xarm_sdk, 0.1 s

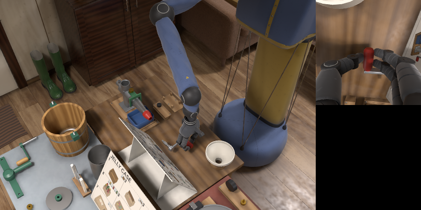R 792 119 61, 1 1 -100, 100 1 1, 19, tips 0 -21 176, 15 21 177, -15 21 178. Base. Camera 1585 860 1621, -41 -51 -76, -75 66 -3
arm.set_servo_cartesian([791.8, 119.3, 61.5, 179.6, -0.4, 90.5])
arm.set_gripper_position(109)
arm.move_thumb(0.0, -21.1, 175.7)
arm.move_index(15.2, 21.1, 177.4)
arm.move_middle(-15.2, 20.6, 177.9)
base.move(0.0, 0.0, 0.0)

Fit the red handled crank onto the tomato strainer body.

arm.set_servo_cartesian([797.8, 88.2, 93.3, 179.7, -0.4, 100.0])
arm.set_gripper_position(27)
arm.move_thumb(0.0, 6.9, 162.2)
arm.move_index(15.2, -0.9, 168.9)
arm.move_middle(-15.2, -2.7, 168.1)
base.move(-0.1, 0.0, 0.0)
